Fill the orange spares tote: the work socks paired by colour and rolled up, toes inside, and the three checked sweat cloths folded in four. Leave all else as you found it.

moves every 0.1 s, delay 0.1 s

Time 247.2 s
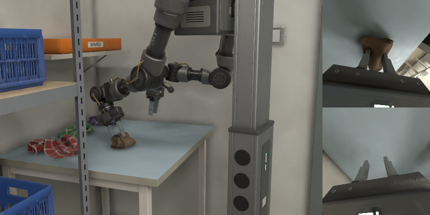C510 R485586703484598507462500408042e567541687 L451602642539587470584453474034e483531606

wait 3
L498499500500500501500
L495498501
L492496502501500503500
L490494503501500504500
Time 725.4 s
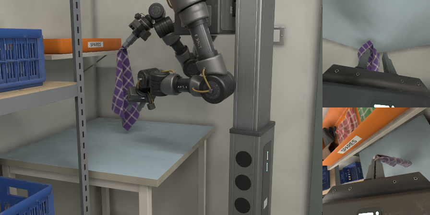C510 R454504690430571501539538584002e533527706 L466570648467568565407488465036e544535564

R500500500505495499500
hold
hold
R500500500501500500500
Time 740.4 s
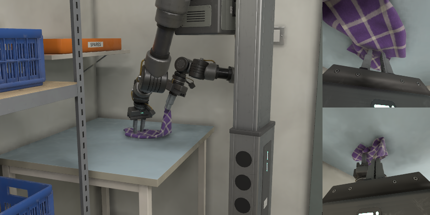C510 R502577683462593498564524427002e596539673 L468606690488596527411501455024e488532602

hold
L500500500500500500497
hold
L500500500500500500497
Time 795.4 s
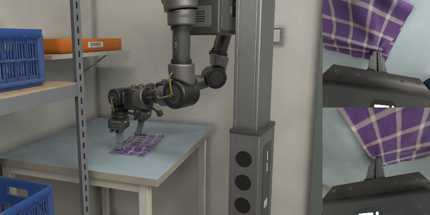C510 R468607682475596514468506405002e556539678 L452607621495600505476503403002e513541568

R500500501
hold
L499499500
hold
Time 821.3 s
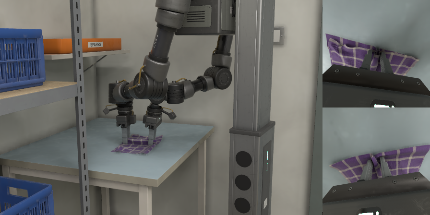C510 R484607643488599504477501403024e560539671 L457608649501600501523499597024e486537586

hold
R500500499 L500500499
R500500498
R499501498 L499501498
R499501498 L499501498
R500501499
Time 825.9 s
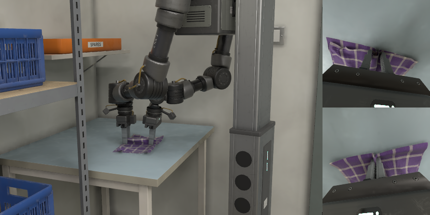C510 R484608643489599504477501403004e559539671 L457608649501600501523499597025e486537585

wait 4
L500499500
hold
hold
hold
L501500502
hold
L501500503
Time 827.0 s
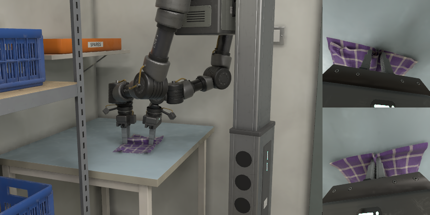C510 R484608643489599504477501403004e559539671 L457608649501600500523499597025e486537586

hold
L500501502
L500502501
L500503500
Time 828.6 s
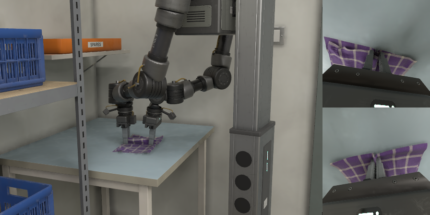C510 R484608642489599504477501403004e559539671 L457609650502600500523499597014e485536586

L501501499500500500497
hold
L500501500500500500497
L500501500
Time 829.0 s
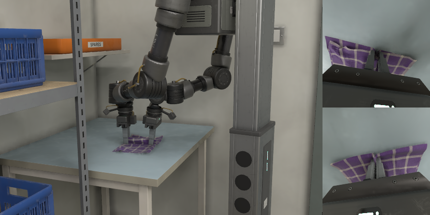C510 R484608643489599504477501403004e559539671 L457609650502600501523499597008e485536586

L500501500500500500497
hold
hold
hold
hold
L500501500500500500506
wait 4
L500499498500500500490
L499498498
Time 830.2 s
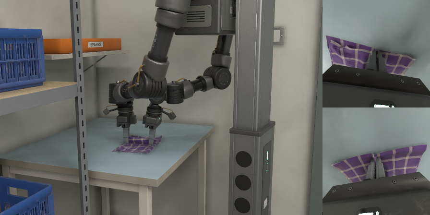C510 R484608643489599504477501403004e559539671 L457609650501600501524499597004e485536586

L499498498
hold
hold
hold
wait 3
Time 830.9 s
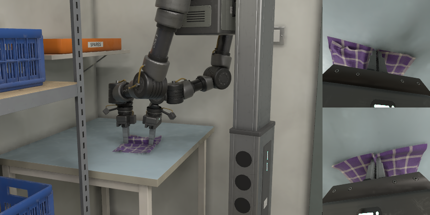C510 R484608643489599504477501403004e559539671 L457608650501600501523499597003e486536586

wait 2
R500496504501497501500 L501495502500497500500
R501491509501494501500 L501490503501494501500
R502485515502490502500 L502483505503491502500
R503480518503488502500 L502478506504488502500
R503478521504486502500 L503475506504486502500
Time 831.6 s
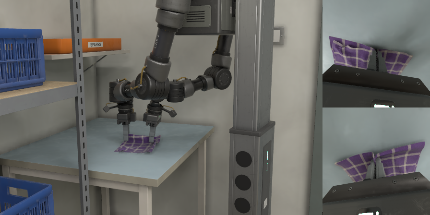C510 R485604646486599505486503401003e561540678 L457603651500600503515497599003e491538586

R503477521504486502500 L502474506504486502500
R503478522504486502500 L502475506504486502500
R502478521505486502500 L502476506504485502500
R499481518505485502500 L501479504504484502500
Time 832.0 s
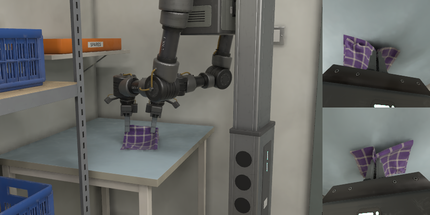C510 R486595655482598507505508400003e563540689 L458593653496600509496491600003e499539588

R496483515504484502500 L500482501504484502500
R494485514504483502500 L499484499504483502500
R493485513504483502500 L500485498504483502500
R492485514505483503500 L500485498504483503500
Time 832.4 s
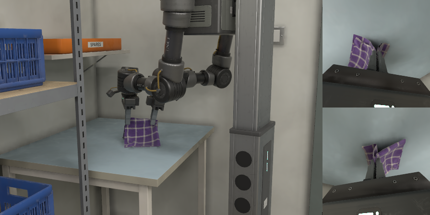C510 R485588661478597509526514405003e564539695 L458586654491599513474486595003e504539587

R493485513505483502500 L499485498504483503500
R493485514505483502500 L499485498505483502500
R493485513504483502500 L499485498505483502500
R493485513504483502500 L500485498505483502500e497502486
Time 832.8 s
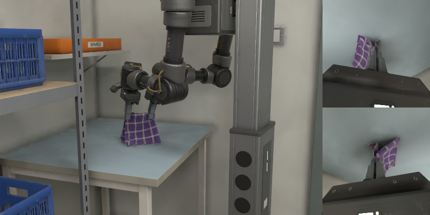C510 R482583665473596509544521413003e565539697 L458581653485598515456480588003e505540583

R493485513505483502500 L499484499505483502500
R491481513505485503500 L498482502505486502500
R489479514505488504500 L495480506505489502500
R487476515504491505500 L494478508506491503500
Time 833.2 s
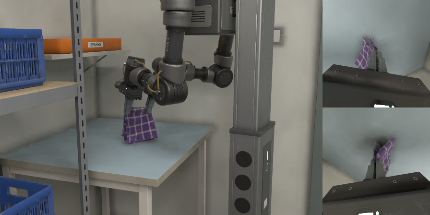C510 R479575671467594508563528428003e566539698 L458574653478596518438472573003e503541579

R486476515504491505500 L493477509506492503500
R487475515504492504500 L493476509506492503500
R487475514505492504500 L493476509506492503500
R487475514505492505500 L493476509506493503500
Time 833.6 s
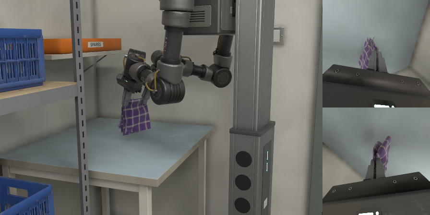C510 R473566677461592509569536437003e564539698 L455565657472593523431464563003e500540581

R487475514505491506500 L492477510507494503500
R487475514504492507500 L493476512509495504500
R488473514504493509500 L494475512510497505500
R488473513504493511500 L494474512511499506500
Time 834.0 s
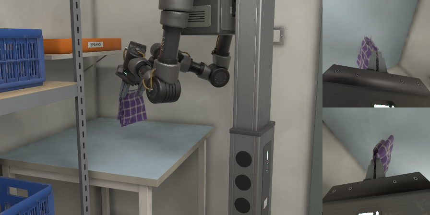C510 R468556683452587510572545448003e563539697 L452555661465589530428454553003e495539581

R488472513504493511500 L494474512512499506500
R488472513504493511500 L494474513512499506500
R489473512504494511500 L494474513511499505500
R490478510503495509500 L495479510509499504500
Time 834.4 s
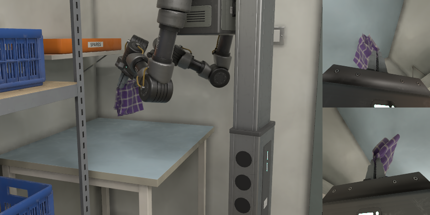C510 R464545688439579509569558457003e564539696 L450545666458580542432442544003e488538579

R493483508502496507500 L496484508507499504500
R496489505501497504500 L498490505505500503500
R498493504502498502500 L498494502
R499497502501499501500 L500497501
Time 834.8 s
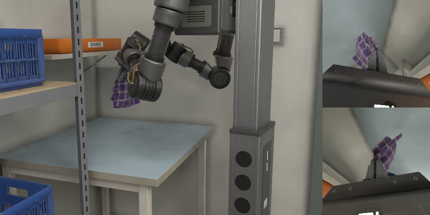C510 R461539690432573507566565462003e564540686 L448539668454574549435435538003e481536577

hold
hold
hold
L499500499
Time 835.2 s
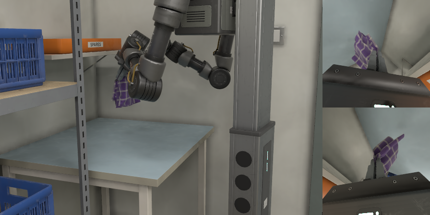C510 R461539691432573507566566463003e564540687 L448539669454574549434435538003e481536577

hold
hold
R500500500 L500500500
hold
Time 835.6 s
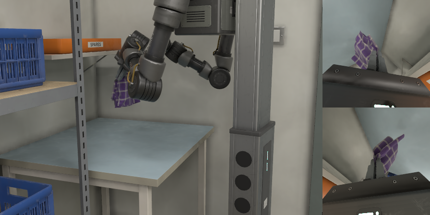C510 R461539691432573508566566463003e564540687 L448539668454574549434435538003e482536577

hold
hold
hold
hold
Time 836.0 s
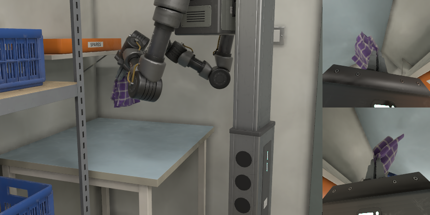C510 R461539691432573508566566463003e564540687 L448539668454574549434435538003e482536577

hold
hold
hold
hold
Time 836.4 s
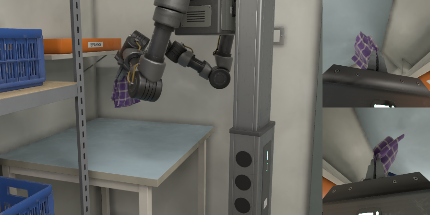C510 R461539691432573507566565463003e564540687 L448539668454574549434435538003e482536577

hold
hold
hold
R499493502501500502500 L499493502502499501500
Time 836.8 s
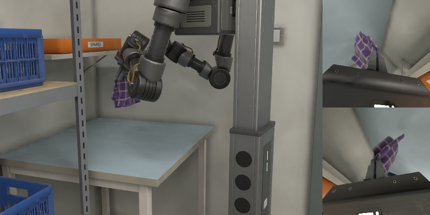C510 R461539691432573507566565463003e564540687 L448539668454574549434435538003e482536577

R497485504502500503500 L498485504503499503500
R495474507504499505500 L496475506504499505500
R494468509505499506500e487496517 L495469508505500506500
R493463510506499507500e485495520 L495465509505499507500
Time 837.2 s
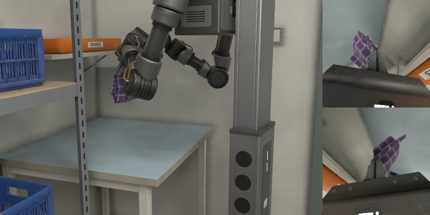C510 R459530693428568510562571467003e561539692 L447531671450569552438429534003e476534579

R493463510505499507500e484494516 L495464509505499507500
R493463508505499507500e483494509 L495463509505500507500
R494463507504500507500e482494507 L495463507505500507500
R495462505504500507500e480494507 L495462505505501506500
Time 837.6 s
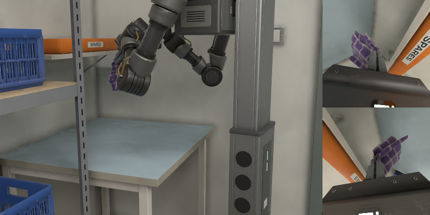C510 R457515697421560514555579472003e554537697 L445516674443560556445422528003e470531585

R496462503502500506500e479494502 L495461504504502506500
R496462502502500506500 L495462503503502505500
R497462502501500506500 L495461503503502506500
R497463502502500506500 L495462503503502506500
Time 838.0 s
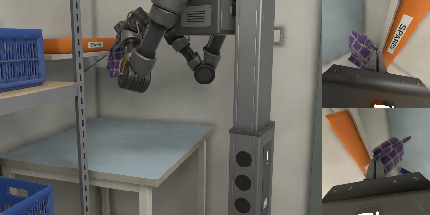C510 R455501697417553515549583474003e546534697 L443502675441554560451417526003e472529593

R496462502502500507500 L495460503503503506500
R496463502502501506500 L494461503503502506500
R496463502501500506500 L495461504503502506500
R496462503502500506500 L495462504503501506500
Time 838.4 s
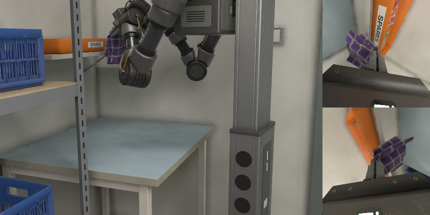C510 R454486698413546517542588476003e536530699 L441486677439546564459412524003e471526602

R496462505503501507500 L495462505504501506500
R495461507505501507500 L495462507505501506500
R495462509505501507500 L496462508505501507500
R495462509505501507500 L496462508505501507500
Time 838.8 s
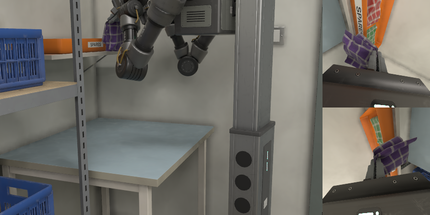C510 R452471701409537520533592480003e526524702 L439472679437538567466408520003e467520610

R495462509505501507500 L496462508505501507500
R494461508505501507500 L496462508505501507500
R493464509505501506500 L495464509505500506500
R485475513502501502500 L486475512502499502500
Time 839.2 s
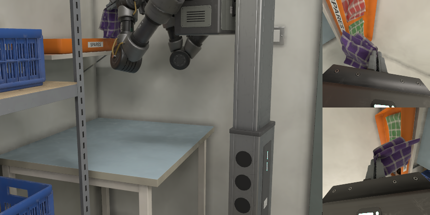C510 R450457704407527523525596486003e518516706 L437457682434528570475404514003e461512616

R477489518499500497500 L477489517499499497500
R471497521497500494500 L471498521496499494500
R470499522497501493500 L470500521496498494500
R470499522497501493500 L470499521496498494500
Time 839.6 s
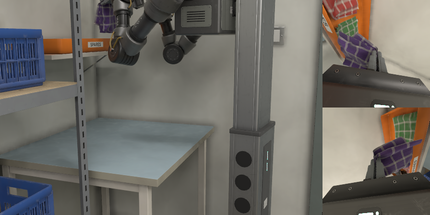C510 R439454712409534523531594484003e510510703 L427454690435534568469406517003e459506622

R471499522496501493500 L470499520496498494500
R471499522496501493500 L471499520496499493500
R472499522497501493500 L472498520496498493500
R471499522498500494500 L472500521497498494500
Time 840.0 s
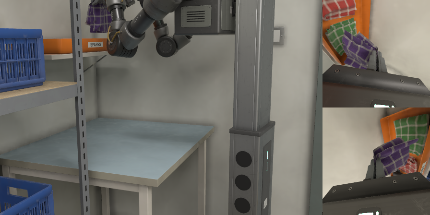C510 R428453720413544521540589479003e503502701 L416454698437544564460411522003e457498628

R471500522498499496500 L472501521497498496500
R471501523498499497500 L472502521498498497500
R471502522499499497500 L472501520499498498500
R471502522499499497500 L473502521499498498500
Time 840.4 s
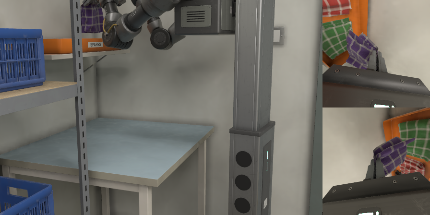C510 R418453728415548519544587477003e498496699 L406454705438548561456413523003e453492630

R472502523499499498500 L473503521499498498500
R472502523500499498500 L473503521499498497500
R472504522500499498500 L473504520499498497500
R473511518499499497500 L474511517499497498500
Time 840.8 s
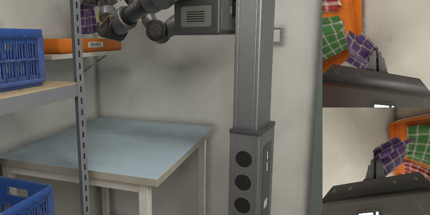C510 R406454737416552517548585477003e494487700 L395455714438552559452415523003e448483630

R475519514499499497500 L476518512498497498500
R480520509499499498500 L481520508
R485516506 L486516505499499498500
R491509504500499500500 L491510503
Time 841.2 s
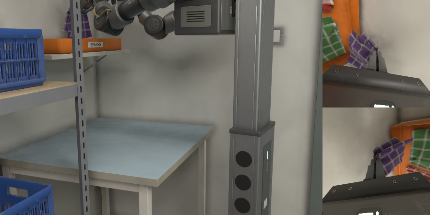C510 R396461742418555515551583477003e492481701 L386462719438555556449417524003e445477630

R496505503 L495505501500499500500
R499502501 L498502501500499500500
R500501500500500499500
hold
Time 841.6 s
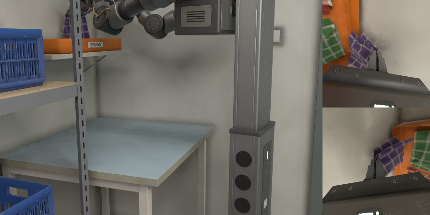C510 R395463743418555514551583477003e491481702 L384464719437555555448418523003e445476630

R500500500
hold
hold
hold
